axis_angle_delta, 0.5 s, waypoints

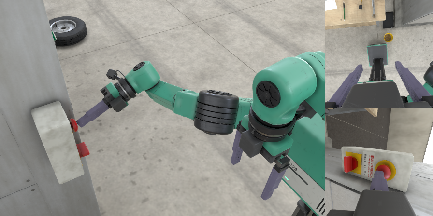R 542 -492 1233, 91 1 -41, 41 0 91, 0. L 325 -55 1379, 0 0 -100, 0 -100 0, 80. Camera 648 163 1902, -35 -62 -70, -87 49 1

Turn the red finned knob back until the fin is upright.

right position: -2.6 0.1 -5.9; rotation: 0.00 -1.00 -0.01 12.0; gripper: 3.0
left position: 0.1 0.0 0.0; rotation: -0.86 0.27 -0.45 0.1
